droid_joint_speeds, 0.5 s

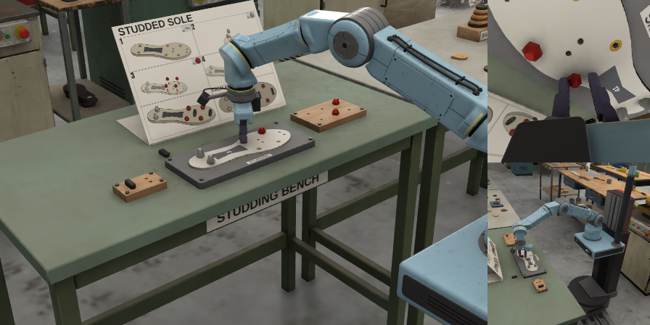R joints -14 60 -4 54 -18 78 113, 727 145 919, 0 0 -100, -82 57 0, 26. Torso joints 529. Base. Camera -480 1065 1608, 71 -54 -45, -62 -79 -3

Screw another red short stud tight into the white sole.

[0.08, 0.05, 0.23, -0.10, -0.25, 0.06, -1.17, 0.64, 0.000, 0.000, 0.000, 0.000]
